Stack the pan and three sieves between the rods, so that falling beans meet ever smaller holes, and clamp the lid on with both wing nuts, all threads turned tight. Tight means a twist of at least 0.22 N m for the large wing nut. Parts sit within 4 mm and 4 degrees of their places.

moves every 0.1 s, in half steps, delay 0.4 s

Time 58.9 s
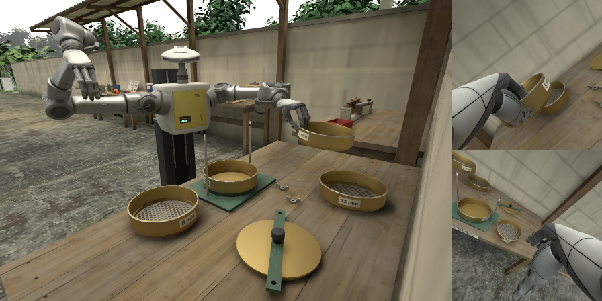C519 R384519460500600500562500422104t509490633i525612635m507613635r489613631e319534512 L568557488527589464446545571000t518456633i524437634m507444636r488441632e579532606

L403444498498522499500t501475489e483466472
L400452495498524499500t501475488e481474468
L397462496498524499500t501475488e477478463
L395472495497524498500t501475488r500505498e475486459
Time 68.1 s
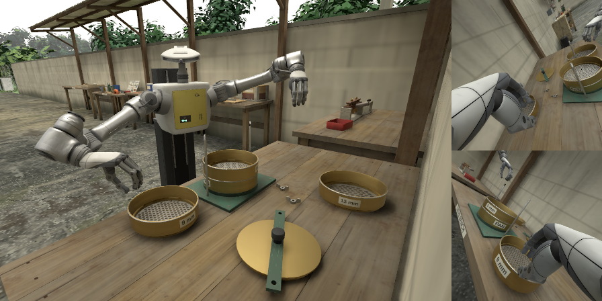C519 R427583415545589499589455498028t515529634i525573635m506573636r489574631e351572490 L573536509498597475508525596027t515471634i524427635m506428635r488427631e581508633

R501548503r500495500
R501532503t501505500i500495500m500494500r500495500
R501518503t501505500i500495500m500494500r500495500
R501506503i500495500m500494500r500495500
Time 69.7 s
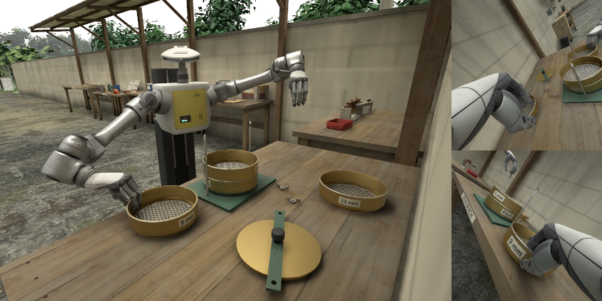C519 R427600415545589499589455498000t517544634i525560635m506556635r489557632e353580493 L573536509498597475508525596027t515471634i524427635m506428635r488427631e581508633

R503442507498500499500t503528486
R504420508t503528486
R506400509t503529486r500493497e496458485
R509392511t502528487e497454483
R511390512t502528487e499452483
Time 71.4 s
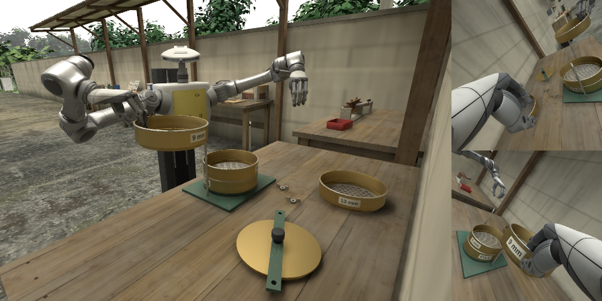C519 R439537426544590500590456499000t517543634i524560635m507556635r489557632e354551483 L573536509498597475508525596027t515471634i524427635m506428635r488427631e581508633

R575494575t502528487
R574496573501496496500t501528487
R569496570501496496500t501528487
R558496558501496496500t501528487m499493496
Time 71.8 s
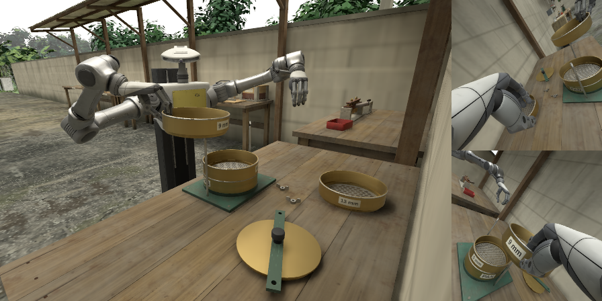C519 R455536441544590501590456502000t517543634i525560635m507556635r489557632e357553482 L573536509498597475508525597027t515471634i524427635m506428635r488427631e581508633

R546496546499496494500t501528487
R531496533t501528487
R519496522t501528487
R507494512t501528487
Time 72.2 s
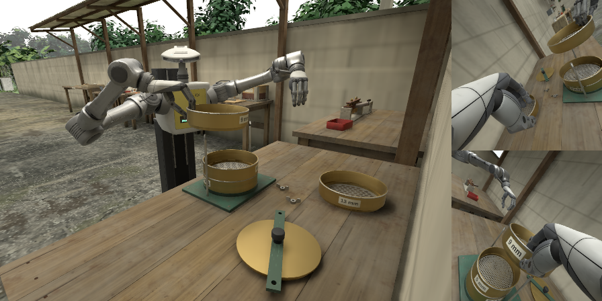C519 R471536456544590503590456505000t517542634i525560635m507555635r489557632e363554480 L573536509498597475508525597027t515471634i524427635m506428635r488427631e581508633

Rt501528487
Rt501528487
R499496502501500496500t501528487
Rt501528487
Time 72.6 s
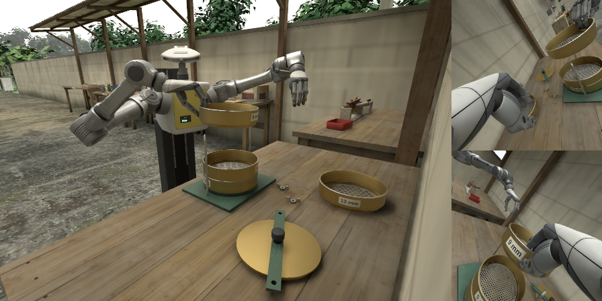C519 R477536462544590503589456506000t517542634i525560635m506555635r489557632e366555479 L573536509498597475508525596027t515471634i524427635m506428635r488427631e581508633

Rt501528487
R499502502500500493500t501528487
R502514501499500490500t501528487
R504536498500500486500t501528487
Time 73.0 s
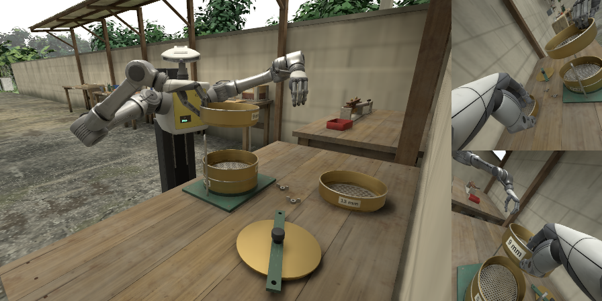C519 R477536462545589503589455506000t517542634i525560635m506555635r489557632e366555479 L573536509498597475508525596027t515471634i524427635m506428635r488427631e581508633

R505560496501498484500t501528487
R501580498t501528487
R499588502t501528487
R499586504t501528487
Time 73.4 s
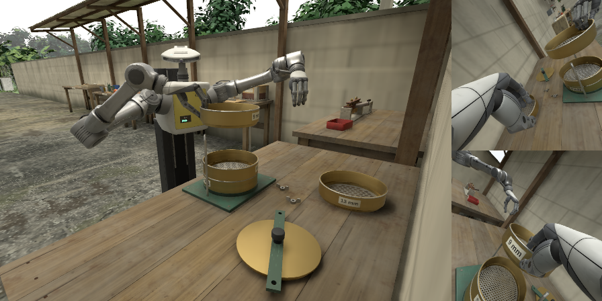C519 R478539461548587503587452506000t517542634i525560635m506555635r489557632e365560480 L573536509498597475508525596027t515471634i524427635m506428635r488427631e581508633

R499578504t501528487
R499564502t501528487
R499548502t501528487
R501530503t501528487
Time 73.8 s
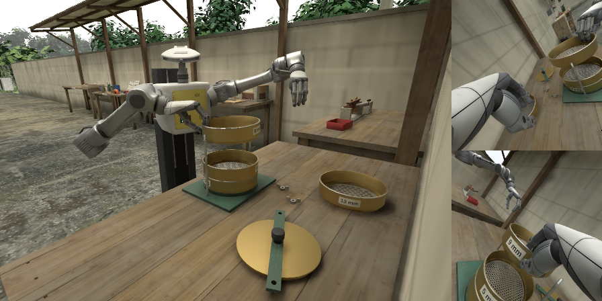C519 R478557461553585505585447506000t517542634i525560635m506555635r489557632e361573486 L573536509498597475508525596027t515471634i524427635m506428635r488427631e581508633

R498518503t501528487
R498508503t501528487
R496502502t501528487r500492496
R496498502t500528487
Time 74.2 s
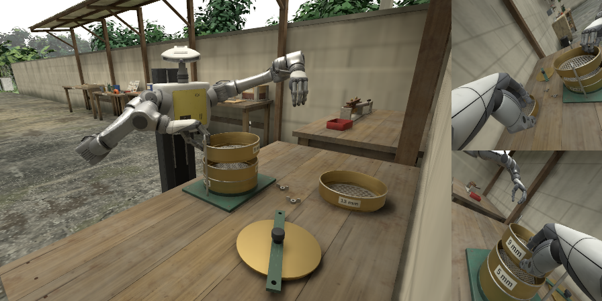C519 R478570461553585505585447506000t517542634i525560635m506555635r489557632e360579489 L573536509498597475508525596027t515471634i524427635m506428635r488427631e581508633

R493496503t500528487
R493496503t500528487m500494497
R495496504t500528487
R498498503500500500500t500528487
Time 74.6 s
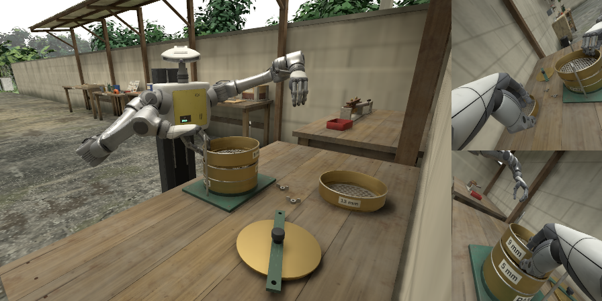C519 R478573461552585505585447506000t517542634i525560635m506555635r489557631e359580490 L573536509498597475508525596027t515471634i524427635m506428635r488427631e581508633

R499500502501500503500t500528487
R502500501t500528488
R503498502500500500500t500528487
R501498503500500500500t500528487
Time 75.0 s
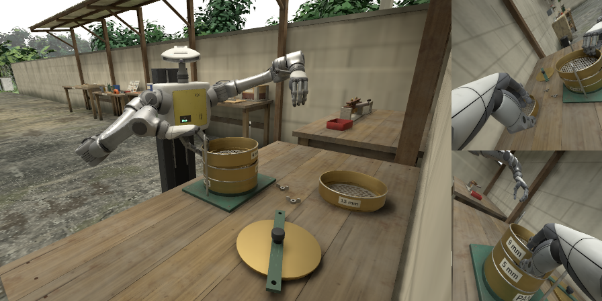C519 R477573461552585505585447506000t517542634i525560635m506555635r489557631e359580490 L573536509498597475508525596027t515471634i524427635m506428635r488427631e581508633

Rt500528487
Rt500528487
R501498503t500528487
Rt500528487
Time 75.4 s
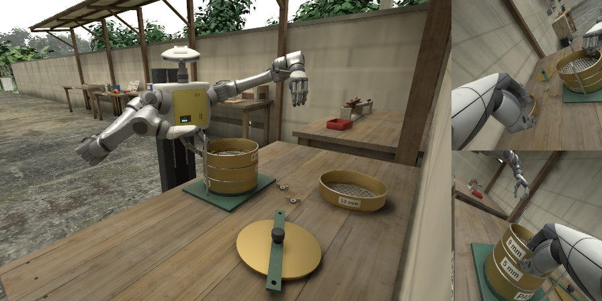C519 R478574461550587505586450506000t517542634i525560635m506555635r489557631e359579489 L573536509498597475508525596027t515471634i524427635m506428635r488427631e581508633

R501500503500500500500t500521492i498490496m500496498r500494497 L500500500
Rt500507498i499496499m500498499r500498499 L502506494500498500500
Rt500499500i501500500m500501500r500501500 L505514482497494501500
Ri501500500 L508528462496488499500e500510468
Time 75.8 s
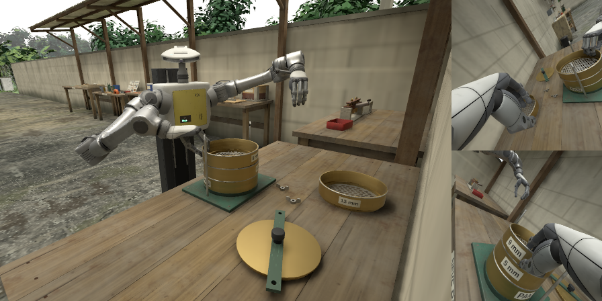C519 R477574461549587505587450506000t517542634i525560635m506555635r489557631e359579489 L573536509498597475508525596027t515471634i524427635m506428635r488427631e581508633

Rt500499500i500500499m500501500r500501500 L513540444493482500500
Ri499500500 L515548431491478499500
Rt500498500i500503500m500503500r500503500 L520556424489474498500
Rt499494500i500506500m500507500r500508499 L519558421489474498500
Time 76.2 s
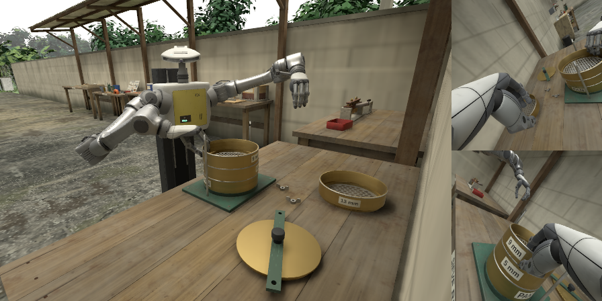C519 R478574461549587505587451505003t517540634i525562636m506557635r489558632e360578489 L574540504499597474504526596027t515471634i524427635m506428635r488427631e581509629

R499496502t500497500i500502500m500504500r500504500 L517560420489474498500
R499484502t499496500i500503500m500506500r500505500 L517558420488474497500
R499468502t499495500i500505500m500507500r500506500 L517558420488474497500
R494442501500502500500t499494500i500507500m500508500r500508500 L519558421488472497500
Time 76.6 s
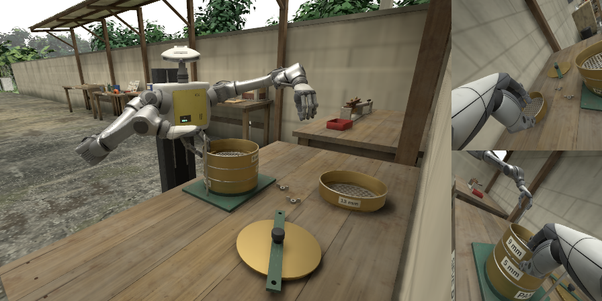C519 R478574461549587505587451505009t516538634i525565635m506560635r489562631e360579489 L579551488504595469487532594027t515471634i524427635m506428635r488427631e580517616

R487418498499506502500t500499500i500501500m500502500r500502500 L519558421489472495500e464572413
R464412493498514506500t500498500i500502500m500503500r500502500 L517562427489476495500e458568419
R440418486500520507500t499495500i500504500m500505500r499505500 L513564437489480495500
R419436477501528510500t499491500i500509500m500509500r499509500 L510560453492484494500
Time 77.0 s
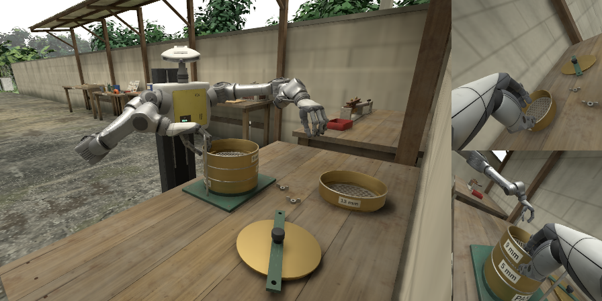C519 R477568461549587505587451505022t515532634i525571635m506569635r489570631e360575487 L583564470512593464470538588027t515471634i524427635m506428635r488427631e576532600

R408452472499532512500t498490500i500510500m500510500r500510500 L507552471495488497500
R404462471501534513500t499492500m500508500r500508500 L506538484497492498500
R404466471501534513500r500504500 L503522492
R404466471503534514500 L501508498
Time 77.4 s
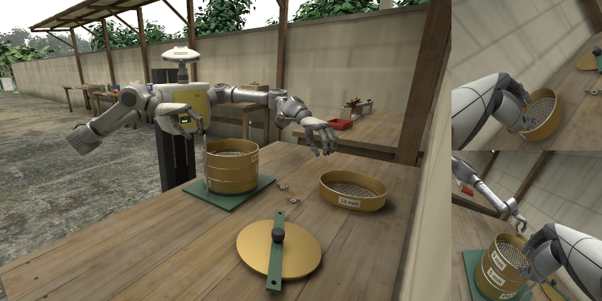C519 R465551456545589498589455492032t515527634i525576635m506575635r488576631e351563487 L586577456520590461459544580027t515471634i524427635m506428635r488427631e568545586

R404466471503534514500
R404466471504534512500
R406468471506534513500 L501498503
R420474473505528511500
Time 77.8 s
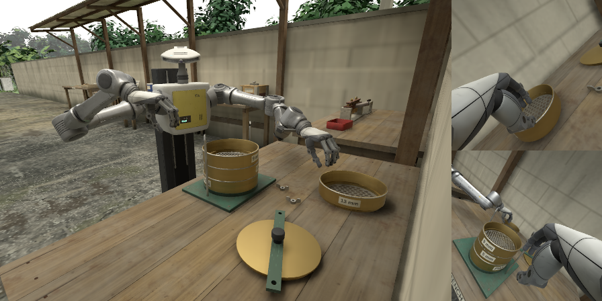C519 R444544449535593489588463469047t513519634i525583635m506583635r488583631e336551495 L587583453522589461457545578027t515471634i524427635m506428635r488427631e565550583

R437478479503522509500
R456484487503516507500
R473490494501510506500
R487494498
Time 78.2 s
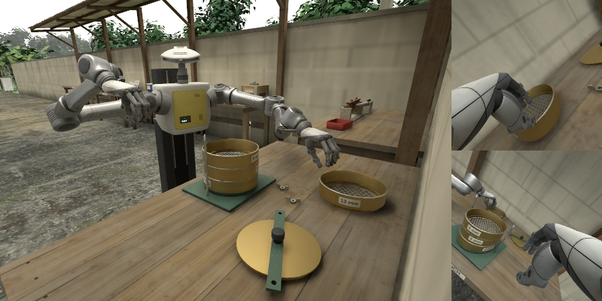C519 R424538443524596486581472448048t513519634i525583635m506583635r488583631e328544501 L587583453522589461457545578027t515471634i524427635m506428635r488427631e565550583

R494498501501502503500
hold
R501498503500500500500
L499500502
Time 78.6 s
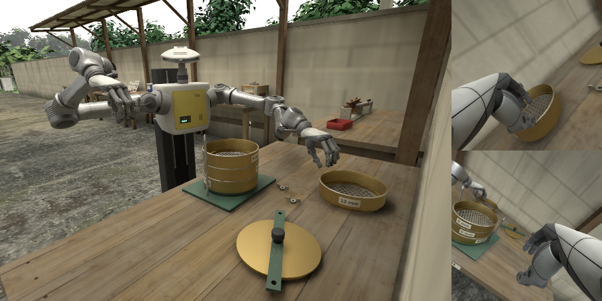C519 R417536440520597485577475441048t513519634i525583635m506583635r488583631e326542503 L587583453522589461457545578027t515471634i524427635m506428635r488427631e565550583

L499508502
L499518502
L501536503
L501550503497500501500t500499500i500501500m500501500r500501500
L501556503t501496500i500504500m500504500r500505500e486536496
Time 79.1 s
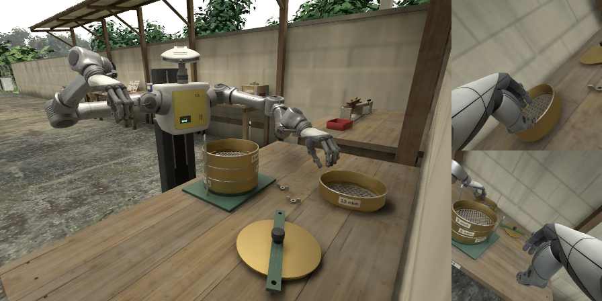C519 R417536440520597485577475441048t513519634i525583635m506583635r488583631e326542503 L587584453522589461457545578027t515471634i524427635m506428635r488427631e565551582

L501548503m500504500
L498534503t501496500i500504500m500504500r500505500
L498520503t501497500i500504500m500504500r500505500
Lt501497500i500504500m500504500r500505500
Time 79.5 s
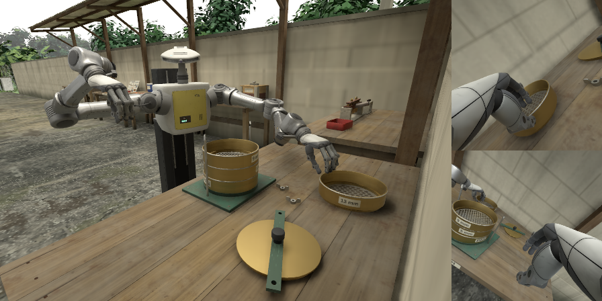C519 R417536440520597485577475441048t513519634i525583635m506583635r488583631e326542503 L587593453522589460456545578026t515470634i524428635m506428635r488428631e563557582

L501500503t501497500i500504500m500505500r500505500
L501498503t501497500i500505500m500505500r500505500
Lt501497500i500505500m500505500r500505500
Lt501497500i500499500m500505500r500505500
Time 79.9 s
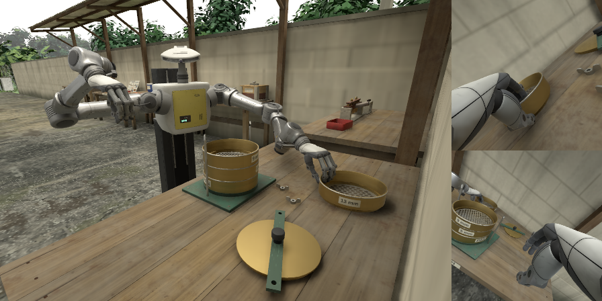C519 R417536440520597485577475441048t513519634i525583635m506583635r488583631e326542503 L587600453522589460456546578016t516466634i525433635m506434635r488435631e562560582

Lt501497500m500505500r500505500
Lt501497501i500498500m500505500
Lt500501500i500501500m500500499r500501500
Lt501489496i499508498m500502498r500503499
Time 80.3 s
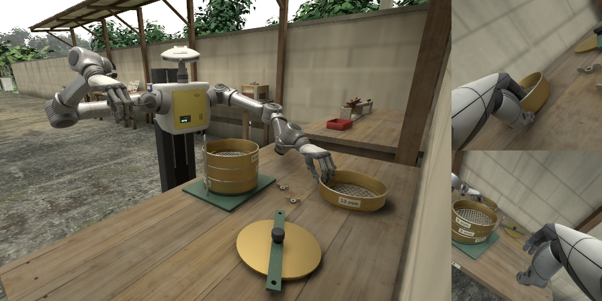C519 R417536440520597485577475441048t513519634i525583635m506583635r488583631e326542503 L587600453522589460456546578007t517462634i525437636m506440635r488441631e562560582

Lt502478491i498514495m500505497r500504498
L499496504t503471486i498516493m499508496r500506497
L495486504t503473487i498513494
L489472505t502476490i499511496
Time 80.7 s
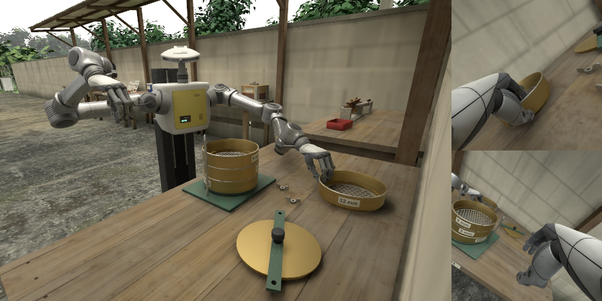C519 R417536440520597485577475441048t513519634i525583635m506583635r488583631e326542503 L587600453522589460456546578005t517461635i525436636m506443635r488443632e562560582

L479446510498502499500t502475489i499512495
L466424515498504499500t502473488i499514495m500508497
L448414520498508499500t502473487r501506497e523452513
L436416524499510497500t502473487e520454516
